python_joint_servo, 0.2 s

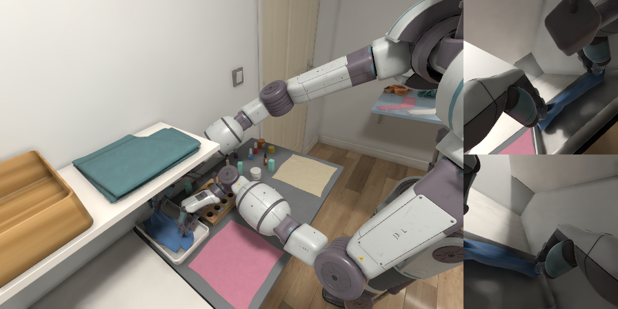R joints 75 11 -103 44 23 11 59, 904 98 76, 34 37 -86, 59 63 50, 0, tips 22 45 154, 30 61 154, 11 61 155. L joints 29 8 -36 85 -49 -90 81, 726 171 79, 32 40 -86, -53 -67 -51, 0, tips 22 -45 152, 30 -57 153, 9 -58 153. Torso joints 564. Base. Camera 355 606 755, 28 -78 -57, -96 -27 -9
right.servo_j([1.308, 0.197, -1.803, 0.764, 0.401, 0.200, 1.021])
right.gripper.move(0.000)
right.move_thumb(0.022, 0.045, 0.154)
right.move_index(0.030, 0.061, 0.154)
right.move_middle(0.011, 0.061, 0.155)
left.servo_j([0.512, 0.143, -0.624, 1.486, -0.850, -1.570, 1.417])
left.gripper.move(0.000)
left.move_thumb(0.022, -0.045, 0.152)
left.move_index(0.030, -0.057, 0.153)
left.move_middle(0.009, -0.058, 0.153)
torso.move(0.564)
base.move(0.000, 0.000, 0.000)

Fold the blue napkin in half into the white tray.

right.servo_j([1.317, 0.207, -1.840, 0.770, 0.401, 0.198, 1.043])
right.move_thumb(0.026, 0.086, 0.135)
right.move_index(0.028, 0.036, 0.142)
right.move_middle(0.007, 0.048, 0.147)
left.servo_j([0.502, 0.127, -0.621, 1.480, -0.842, -1.569, 1.424])
left.move_thumb(0.026, -0.078, 0.137)
left.move_index(0.028, -0.036, 0.142)
left.move_middle(0.007, -0.048, 0.147)
